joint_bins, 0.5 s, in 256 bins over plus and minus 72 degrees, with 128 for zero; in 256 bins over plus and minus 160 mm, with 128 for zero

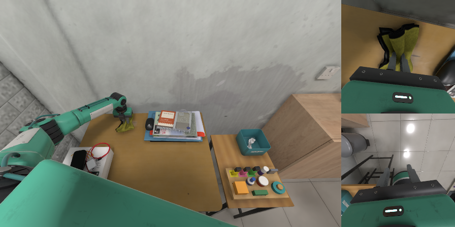R joints 1 93 -40 88 96 -51 57, 375 -695 118, 1 1 -100, -89 -46 -1, 50. L joints 40 50 -57 68 63 -72 32, 603 487 19, 1 2 -100, 32 -95 -1, 12. Torso joints 729. Base. Head 17 49. Camera 126 21 778, 63 20 -75, 29 -96 0

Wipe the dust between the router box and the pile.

128 129 128 129 128 129 128 116 126 128 125 140 125 126 142 15 128 128 128 128 128 128
